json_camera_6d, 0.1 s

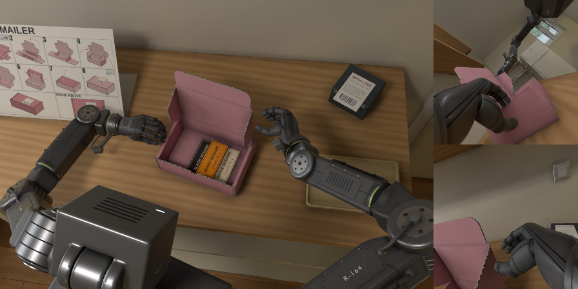R 116 -60 1069, -70 -13 70, 45 -84 29, 24, tips 12 19 104, 17 56 106, 3 56 105, -10 57 102, -23 59 92. L -167 -11 1225, 78 41 47, -59 25 77, 31, tips 13 -18 105, 18 -61 106, 4 -61 105, -11 -61 102, -23 -63 92. Base. Camera 1140, -6 -45 -89
{"right": {"position": [0.116, -0.060, 1.069], "rotation": [-0.554, -0.521, -0.650, 0.453, -0.843, 0.290], "gripper": 0.024, "thumb": [0.012, 0.019, 0.104], "index": [0.017, 0.056, 0.106], "middle": [0.003, 0.056, 0.105], "ring": [-0.010, 0.057, 0.102], "little": [-0.023, 0.059, 0.092]}, "left": {"position": [-0.167, -0.011, 1.225], "rotation": [-0.195, 0.879, -0.435, -0.589, 0.250, 0.769], "gripper": 0.031, "thumb": [0.013, -0.018, 0.105], "index": [0.018, -0.061, 0.106], "middle": [0.004, -0.061, 0.105], "ring": [-0.011, -0.061, 0.102], "little": [-0.023, -0.063, 0.092]}, "base": [0.000, 0.000, 0.000]}

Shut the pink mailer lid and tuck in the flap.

{"right": {"position": [0.083, -0.090, 1.049], "rotation": [-0.688, -0.372, -0.623, 0.366, -0.919, 0.144], "gripper": 0.017, "thumb": [0.013, 0.029, 0.102], "index": [0.017, 0.052, 0.104], "middle": [0.003, 0.054, 0.104], "ring": [-0.010, 0.056, 0.102], "little": [-0.023, 0.057, 0.092]}, "left": {"position": [-0.166, -0.006, 1.230], "rotation": [-0.193, 0.877, -0.440, -0.605, 0.247, 0.757], "gripper": 0.016, "thumb": [0.013, -0.018, 0.105], "index": [0.017, -0.054, 0.104], "middle": [0.004, -0.049, 0.102], "ring": [-0.011, -0.061, 0.102], "little": [-0.023, -0.063, 0.092]}, "base": [0.000, 0.000, 0.000]}
